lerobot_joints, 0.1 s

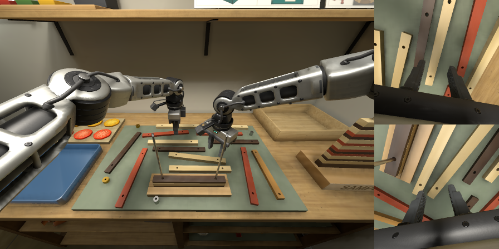R joints 111 24 -127 95 -71 62 110, 459 -113 118, 0 0 -100, 76 65 0, 43. L joints 97 -1 -124 41 -59 74 126, 585 52 120, 0 0 -100, 100 0 0, 43. Torso joints 465. Base. Head 0 38. Camera 127 0 501, 79 0 -61, 0 -100 0
{"right_j1.pos": 111.0, "right_j2.pos": 23.7, "right_j3.pos": -127.0, "right_j4.pos": 94.9, "right_j5.pos": -70.6, "right_j6.pos": 61.5, "right_j7.pos": 109.7, "right_grip.pos": 39, "left_j1.pos": 97.3, "left_j2.pos": -1.0, "left_j3.pos": -123.8, "left_j4.pos": 41.0, "left_j5.pos": -58.6, "left_j6.pos": 74.4, "left_j7.pos": 125.5, "left_grip.pos": 39, "t1.pos": 465.3, "forward.pos": 0.0, "left.pos": 0.0, "turn_left.pos": 0.0, "pan.pos": 0.1, "tilt.pos": 37.7}

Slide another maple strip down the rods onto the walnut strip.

{"right_j1.pos": 109.4, "right_j2.pos": 31.5, "right_j3.pos": -126.2, "right_j4.pos": 95.5, "right_j5.pos": -74.3, "right_j6.pos": 63.9, "right_j7.pos": 95.5, "right_grip.pos": 39, "left_j1.pos": 97.3, "left_j2.pos": -1.1, "left_j3.pos": -123.8, "left_j4.pos": 40.9, "left_j5.pos": -58.6, "left_j6.pos": 74.5, "left_j7.pos": 125.5, "left_grip.pos": 39, "t1.pos": 465.5, "forward.pos": -0.2, "left.pos": 0.0, "turn_left.pos": 0.0, "pan.pos": 0.1, "tilt.pos": 37.7}
